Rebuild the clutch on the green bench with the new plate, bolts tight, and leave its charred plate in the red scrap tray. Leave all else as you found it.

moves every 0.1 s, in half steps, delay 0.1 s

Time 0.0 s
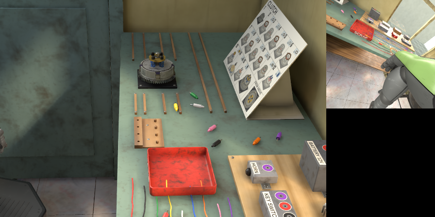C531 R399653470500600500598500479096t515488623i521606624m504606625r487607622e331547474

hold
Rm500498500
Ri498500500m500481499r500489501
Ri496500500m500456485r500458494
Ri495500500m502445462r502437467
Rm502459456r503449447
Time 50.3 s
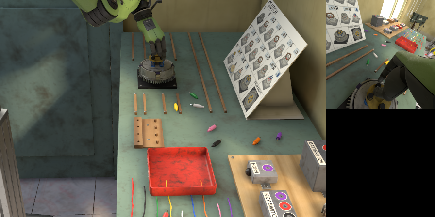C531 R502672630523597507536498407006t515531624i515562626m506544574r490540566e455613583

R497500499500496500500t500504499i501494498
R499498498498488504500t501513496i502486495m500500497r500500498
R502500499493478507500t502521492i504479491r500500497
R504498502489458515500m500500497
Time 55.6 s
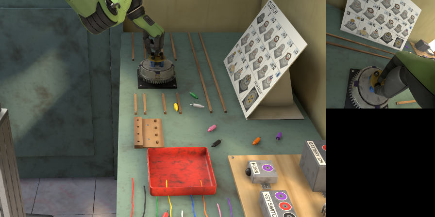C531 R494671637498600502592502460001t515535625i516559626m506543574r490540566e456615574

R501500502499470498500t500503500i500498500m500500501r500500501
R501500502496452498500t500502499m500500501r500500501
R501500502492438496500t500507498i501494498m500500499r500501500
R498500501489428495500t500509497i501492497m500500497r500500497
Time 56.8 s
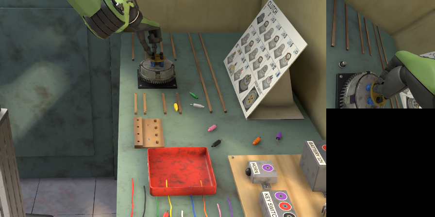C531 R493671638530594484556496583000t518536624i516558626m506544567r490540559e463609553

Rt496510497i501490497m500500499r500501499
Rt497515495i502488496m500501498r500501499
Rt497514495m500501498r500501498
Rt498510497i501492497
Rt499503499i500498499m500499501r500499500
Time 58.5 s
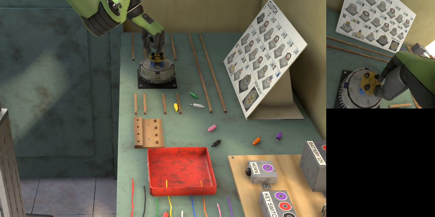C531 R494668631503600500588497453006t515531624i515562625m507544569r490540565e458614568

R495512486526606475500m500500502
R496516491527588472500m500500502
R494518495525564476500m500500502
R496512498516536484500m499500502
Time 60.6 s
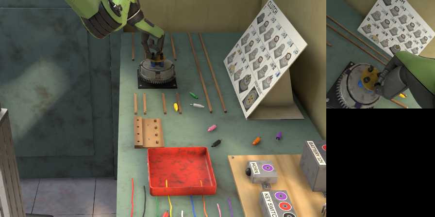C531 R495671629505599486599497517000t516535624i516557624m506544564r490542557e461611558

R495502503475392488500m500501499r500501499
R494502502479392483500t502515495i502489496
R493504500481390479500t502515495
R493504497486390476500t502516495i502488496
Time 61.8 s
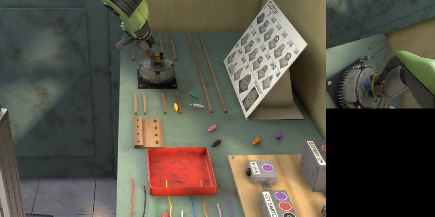C531 R494672629551584519468498595001t516536624i516557625m506545563r490543556e477588539

Ri500497499m500500501r500500501
Rt500504499
Rt500501500i500499500
R501498502499506503500t500499500i500501500m500500499r500500499
R501492504500524507500t500498500i500502500r500500499
R502486506499546513500t500498500i500502500
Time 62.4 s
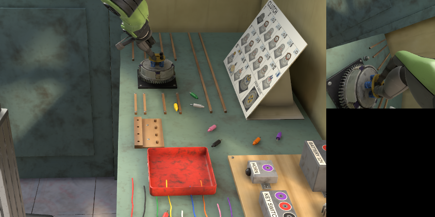C531 R494672629551584518469498595002t516535624i516558625m506545563r490543556e477588539

R505482511503574518500
R509482513505598518500m500500502r500499502
R514488520509610520500t500499500i500501500r500499505
R520492525512612521500m500499507r500497506
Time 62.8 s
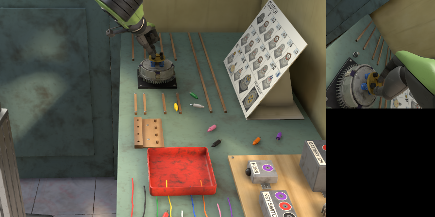C531 R495669630544590496518495598005t516533624i516560625m506545563r490543556e474594542

R525496526518612522500i500501500m500499504r500498507
R529496524524612520500m500499507r500499505
R530494518530612518500i499501500m500500505r500500504
R526496513531612513500m500500505
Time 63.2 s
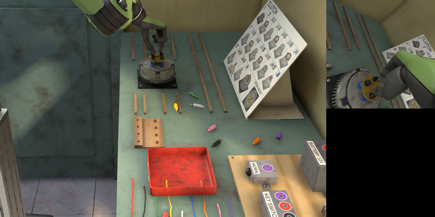C531 R498668635518597482584494555005t515532624i516562625m506543569r490540564e464608557

R519502506530612508500
R512508504528608505500
R506514501518590502500
R503516498510566500500
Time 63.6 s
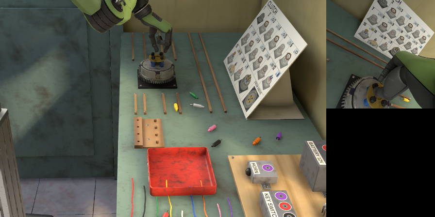C531 R501669638501600496597498478006t515532624i515562625m507543574r490540566e460612573

R501510494504536499500
hold
hold
hold
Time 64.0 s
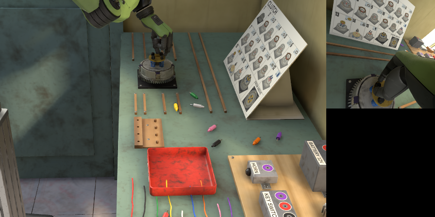C531 R502672638500600501586500449006t515532624i515562625m507543574r490540566e457612580

Rt499503500i500497500
R499500503500498500500t500504499i501496499
R498498501498488501500t501516495i502485495m500500498r500500498
R500498500497476499500t500503499i500498499m500500501r501500500
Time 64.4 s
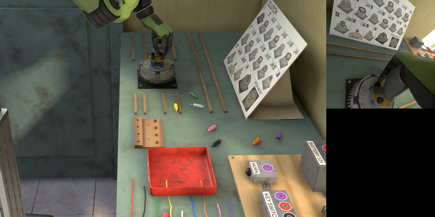C531 R502671638500600501586500450002t515534624i516559625m507543574r490540566e458612579

R500500500494454499500t501512496i502489496m500500499r500500498
R501500502490432500500t502522491i504480491m500500497r500500497
R499500503482410498500t503525489i505477489
R498500504474398494500i503478490m500500497r500500497
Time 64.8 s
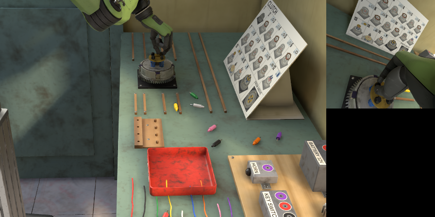C531 R502671638501600495599498486000t515536623i518556624m507544571r490540563e460612570

R496502505469392490500t504523490i503480491m500500497r500500497
R495504503467390484500t503522491i503481492m500500497
R494504502468390478500t503520492i503483493m500500497r500501497
R491504501469388473500t503518493i501485493m500500497
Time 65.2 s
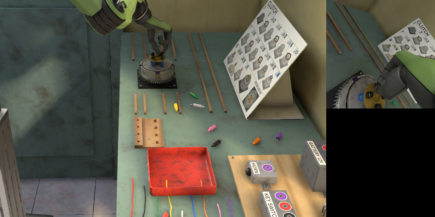C531 R501671638516597481586496551000t515537623i518556624m507544568r490540560e463610562

R490506500477388470500t507514495i495490495m500500497r500501497
R493508493486392469500t505506498i500493497m500500497r500501498
R496508488497398471500m500501498
R498508487504410478500t504504499i501497499r500501499
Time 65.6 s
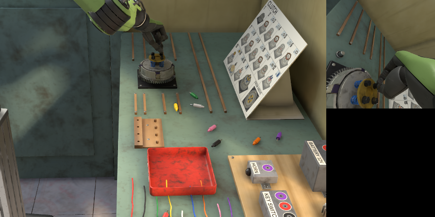C531 R501671638549587491523496597000t512542621i517552623m507544564r490542557e468604550

R502508489507430485500t503502500i499500500r500501500
R503508491506452491500t502500501i499501501m500500502r500500502
R504508495504476495500m500500503r500499503
Rt502501500i500498500
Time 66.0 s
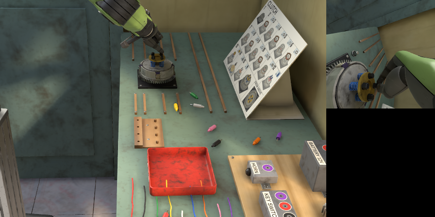C531 R500671638556579523471493596000t512542622i517554623m507545564r490543557e473595543

Rt503502500i501495499
R506506498t503503499m500500499r500500499
Rt502502500i500497499
Rt501501500i500499500m500500499r500500499
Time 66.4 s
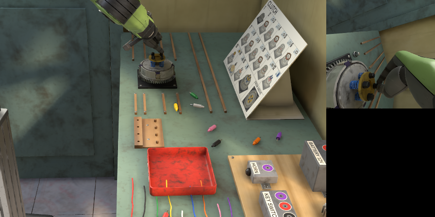C531 R500671638556579525467493594000t511542622i517554624m507545566r490542558e474594542

R504504499499508503500t500499500i500501500m500500501r500500501
R506498501495524506500t500498500i500503500
R505490504492544510500t500496500i499503500
R505484507494572516500
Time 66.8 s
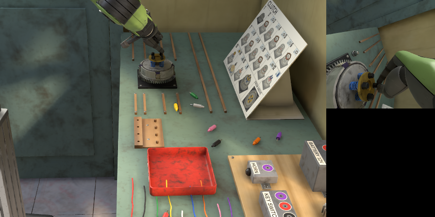C531 R501670638556581514483495598000t511540622i516556624m507545566r490542559e473595543

R505482507499596523500
R505486504505606528500t502496501i499503500m500499503r500499503
R506492498513608530500t503495502i499504501m500499505r500499505
R510496493521608527500t503495502m499499505r500499505
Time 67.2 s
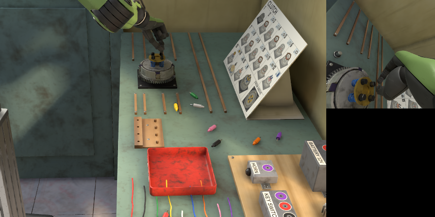C531 R501668637542590485543495590000t512537622i516558624m507544568r490541561e469603550

R513496486525608522500m499500505r500499504
R512496482526608516500t502498501i500501500m500500502
R508496480525608512500t501498500i500501500m500500502
R505496479525606505500
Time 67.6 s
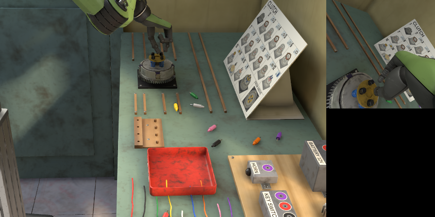C531 R502668634509598482597495523005t515532624i516561625m506543573r490540565e463610563

R505498479526606499500
R504498481527608493500
R500500483527608486500
R498504487530606479500
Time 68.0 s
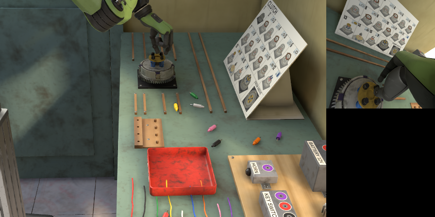C531 R502668631504600495590495457006t515531624i516562625m506543574r490540566e461611571

R496512491529602475500
R495516493523586477500
R495516496516562481500
R498510497509534489500
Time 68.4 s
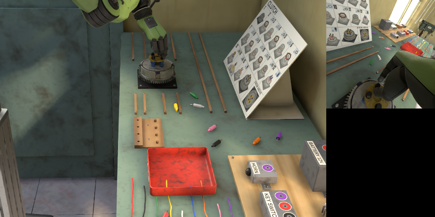C531 R502671630522597506539497408006t515531624i516562625m506543574r490540566e456613583

hold
hold
hold
Rt500503500i500497500
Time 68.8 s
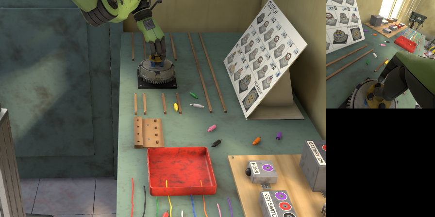C531 R502671630524597507534498406006t515531624i516562625m506543574r490540566e455613583

R500500500500498500500t500504499i500496499
R500500500498490504500t502515496i503485495m500500498r500501498
R503498501496476508500t500502500i500497500m500501500r500500501
R503498501490456514500t501510497i502489497m500500498r500500499
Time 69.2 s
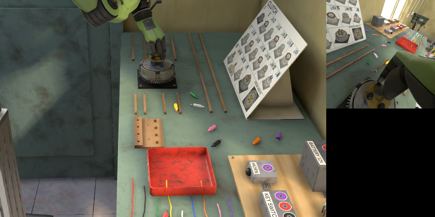C531 R502672630522597507539498408000t515536623i517557624m506543573r490540565e456613583

R506500501484436519500t502519492i503480491m500500497r500500497
R506500501477416523500t503520492r500500497
R505500504472402522500t502517494i503483493m500500497r500500497
R503500505469394519500t502516495i502486495m500500497r500500497
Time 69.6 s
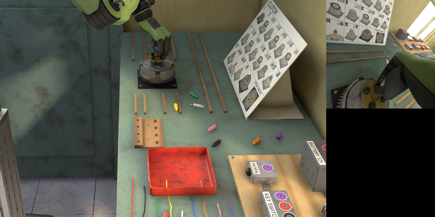C531 R502671630506600500579495438000t515536623i516556624m506544570r490540562e458613576

R502498506467394513500t502515495i502487495m500500497
R499500506469394507500t503513496i502489496m500500497r500500497
R496500505471394501500t502510497i502491497m500500497r500501497
R495500503474394494500t501508498i501493498m500500497
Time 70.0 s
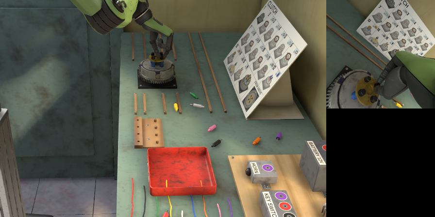C531 R502671630506598481599496510000t515535624i516556625m506544567r490540559e462611566

R494502502478394489500t501506498i500495498m500500497
R493504500480392485500t500506499i500496499m500501498r500501499
R492506498485392481500t500504499i500498499m500501500r500501500
R492504496488394479500m500500502r500501501
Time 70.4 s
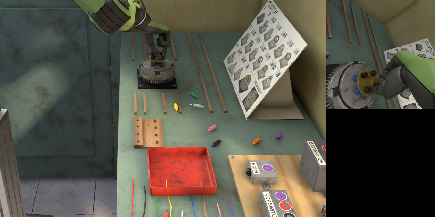C531 R502671631535592481556496583001t516534624i516557625m506545564r490542557e468603549

R495504493491396480500t500503499i500499499m500499503r500500502
R497506492494402480500m500499503r500499503
R497504492497412482500t500505498i501497499
R500502493501434487500t500509497i501493498m500501500r499500500
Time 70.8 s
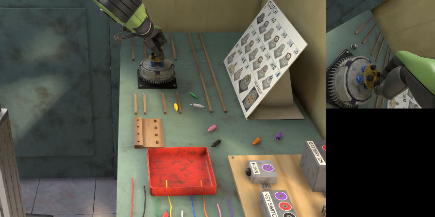C531 R501672630552585508489497599001t516534624i516557625m507544567r490541560e476591541

R501502494503454493500t501513496i502489497m500501498r500501498
R501502497502476496500t501514496i502487496m500500497
Rm500500497r500501498
R500500500t500511496i501490496r500501498
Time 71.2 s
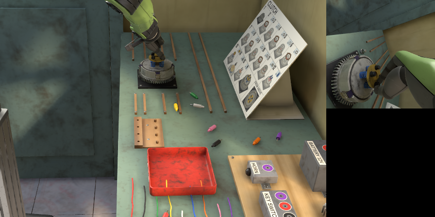C531 R501672630553583521468497595000t516535624i516556625m507544565r490542558e478587540

Rt500508497i501493497
Rt500505498i501496498
Rt500502500i500498500r500500501
R500498500498506501500t500499500i500501500
R499492503498522504500t500498500i500502500
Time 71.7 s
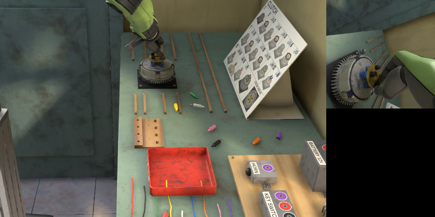C531 R501672630552583520468497595001t515535624i516557625m507544563r490543557e478587540

R500486507497544509500t500498500i500502500
R498482511500572514500t500498500
R495482513505596518500t500499500i499502500m500499503r500499502
R491488518510606522500i499502500m500500504r500498505
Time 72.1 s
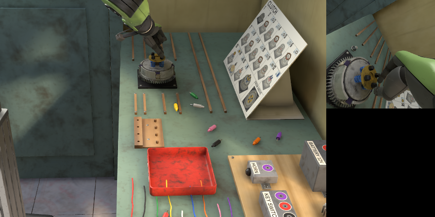C531 R501669631548588496516496599005t515532624i516560625m507544564r490543558e475593543

R489492522514608524500m500500504r500498506
R489494522521608527500i500501500m500500507r500499505
R488496518527608528500i500501500r500499504
R487496514533606523500m499500505
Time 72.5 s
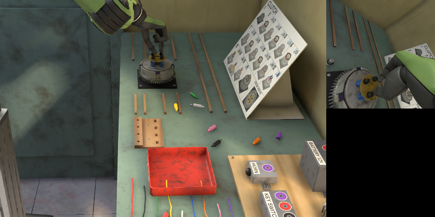C531 R498668634524596482575494566005t515532624i515561625m507544570r490541564e467605552

R488496511535606519500
R492502506532608514500m500500502
R494510502526606509500m500500501
R497516499516588506500
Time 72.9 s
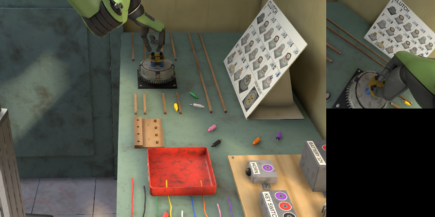C531 R494669637501600497600499494006t515532624i516562625m506544574r490540566e460612564

R500516500508564504500
R502510499501534502500
R501502497500512500500
hold
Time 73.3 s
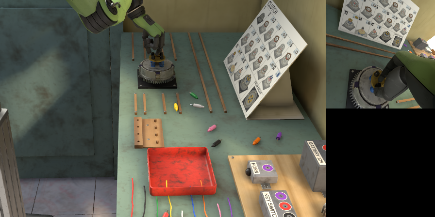C531 R494671637498600502590502456006t515532624i516562625m506544574r490540566e456615575

hold
hold
hold
Rt500503500i500496500
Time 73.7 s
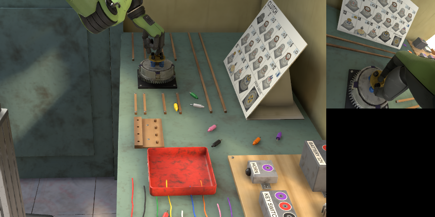C531 R494671637499600502590502456006t515532624i516562625m506544574r490540566e456615575

R500500500
Rt500503500i501496500
R500500500500496500500t500501500i501497500
R500500500500486500500t500507498i501492497m500500499
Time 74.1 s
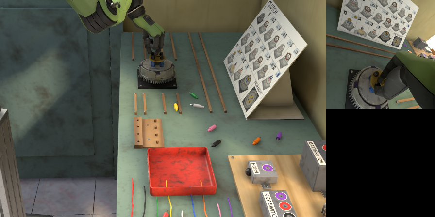C531 R494671637499600502590502457002t515534624i516558626m506544574r490540566e456615574

R500500500499472498500t502519493i503481492m500500497r500500497
R501500502496452498500t503528487i505473486
R499500503493436497500t503526488i505475487m500500497r500500497
R499500503489428495500t502527488m500500497r500500497
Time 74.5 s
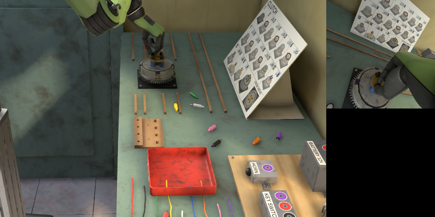C531 R494671637499600499599500486000t517537623i516556625m506544571r490540563e458614567

R499500503485422493500t501525489m500500497
R499502506479410490500t499524490i505475488m500500497r500500497
R495510503473402485500t500519492i504481491m500500497r500501497
R494510502470402482500i504482491m500500497
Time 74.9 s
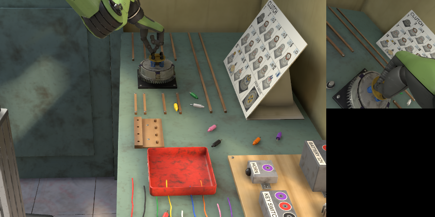C531 R494670638511599488588496547000t518541622i517552623m506544567r490540559e461611558

R496512501472412481500t499516493i503483492m500500497r500501498
R499512498479432483500t499513494i503486493m500500497r500501498
R501514497486452487500t498512495i502488495
R505512497493476493500t498511496i500489495m500501498r500501499
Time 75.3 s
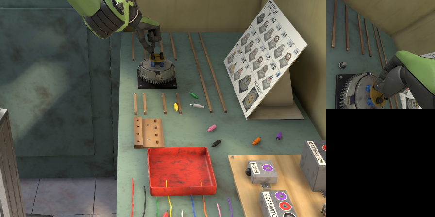C531 R493670638530594484556496583000t519541622i520552624m506544564r490542557e463609554

R507510495496492498500t499510496i499490495r500501499
hold
Rt499509497i502490496
hold
Rt499505498i501495498m500500502r500499502
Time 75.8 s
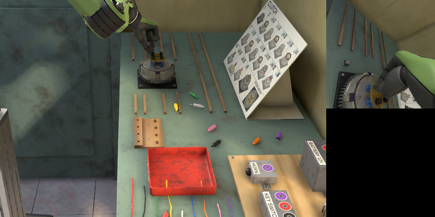C531 R492670638534593485550496587000t518541622i517552624m506545563r490543556e463608552

R509508496501506502500t498497501i499503501m500499504r500499505
R511500495505524507500t497491502i498509502m500497508r500500507
R514492495511546512500t497490503i498509502m500499508r500500507
R513488494520572518500t497489502i499507501m500500506r500499505
R509484492528594519500t499496501m500501503r500498503
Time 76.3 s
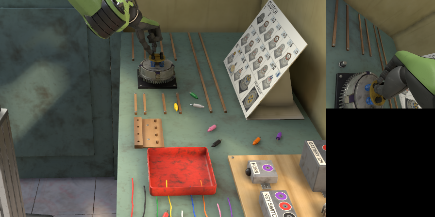C531 R494670637527595483563496578001t516535624i516559625m506543570r490542563e463609553

R506486484529604517500t500499500m500500502
R505492479525606512500t500501500r500499501
R506496477522606507500
R506498477518608502500
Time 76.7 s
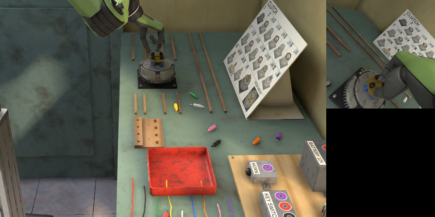C531 R494668635506599491598496518007t515531625i515562626m506543574r490540566e461611560

R501498477517608496500
R498498480518608490500
R496504481522606482500
R495512486525602476500
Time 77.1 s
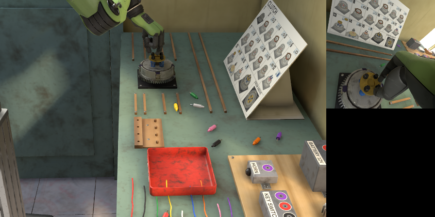C531 R494668631505600502583497444007t515531625i515562626m506543574r490540566e457614572

R496516491526586475500
R494518495525564476500
R498512497516534484500
R499504498
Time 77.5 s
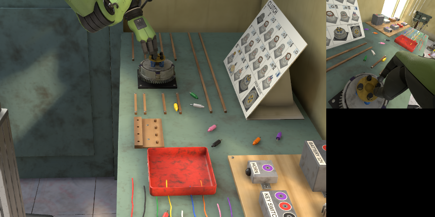C531 R494671629527595512532502405006t515531625i515562626m506543574r490540566e453616579

hold
R500500500500500500500
hold
hold
